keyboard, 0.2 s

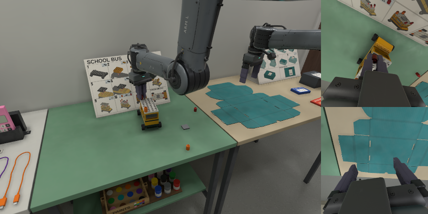R 444 366 895, 0 100 0, 80 0 60, 94. L -93 426 817, 0 100 1, 80 0 60, 14. Base. Camera 1332, 0 51 86, 100 0 0

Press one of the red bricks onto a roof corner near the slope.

L> r1 x7
